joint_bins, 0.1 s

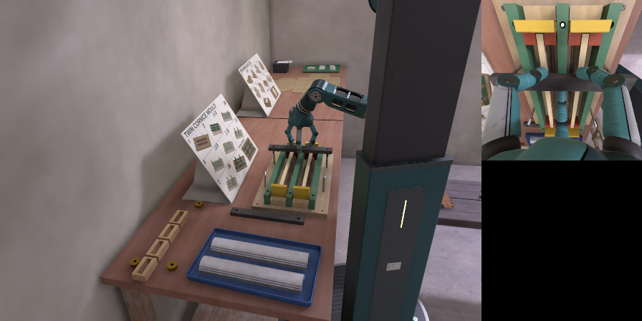R joints -63 -18 125 -15 -70 -155, 218 219 104, -1 2 -100, -77 -64 -1, 47, tips 0 -35 153, 31 18 152, -21 12 155. Torso joints 829. Base. Camera -958 499 701, 88 -3 -47, -8 -99 -8

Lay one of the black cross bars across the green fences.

129 128 123 128 133 129 55 128 128 128 128 128 128 128 128 128 128 128 128 128
